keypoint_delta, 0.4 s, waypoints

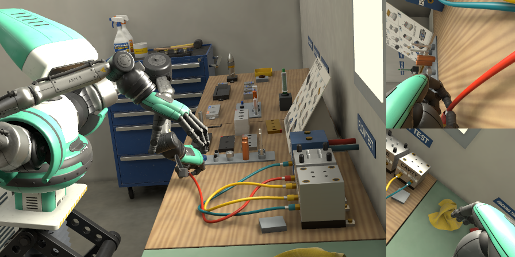R -75 394 1209, 0 100 0, 99 0 -11, 96, tips 15 -12 123, 21 106 124, 4 106 125, -13 107 122, -28 104 102. L -84 663 1728, -25 80 54, -90 2 -44, 0, tips 18 -37 105, 20 -56 107, 6 -44 64, -10 -41 58, -22 -41 53. Base. Camera 1537, -3 28 96, 99 10 0

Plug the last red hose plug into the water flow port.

R500500500 L522438493557499523561499506t501489495i501510495m500499498r499498498l500499499 B500500500
